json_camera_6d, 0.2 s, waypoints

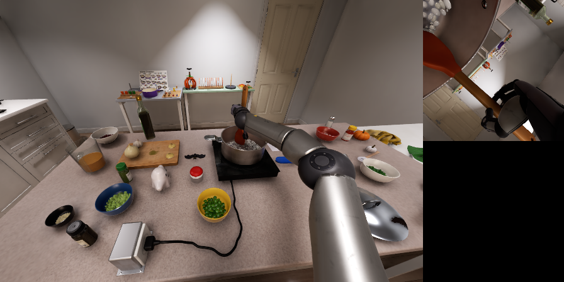R 161 -152 706, 65 -28 71, -75 -38 54, 7, tips 14 25 90, 15 52 91, 5 38 53, -8 37 47. Base. Head -6 35. Camera 1465, 0 -81 -58
{"arm": {"position": [0.161, -0.152, 0.706], "rotation": [-0.112, 0.882, 0.458, -0.752, -0.377, 0.541], "gripper": 0.007, "thumb": [0.014, 0.025, 0.090], "index": [0.015, 0.052, 0.091], "middle": [0.005, 0.038, 0.053], "ring": [-0.008, 0.037, 0.047]}, "base": [0.000, 0.000, 0.000], "head": [-0.100, 0.617]}

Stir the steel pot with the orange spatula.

{"arm": {"position": [0.128, -0.133, 0.679], "rotation": [-0.111, 0.881, 0.459, -0.753, -0.376, 0.540], "gripper": 0.000, "thumb": [0.017, 0.048, 0.077], "index": [0.021, 0.029, 0.073], "middle": [0.005, 0.038, 0.053], "ring": [-0.008, 0.037, 0.047]}, "base": [0.000, 0.000, 0.000], "head": [-0.100, 0.617]}
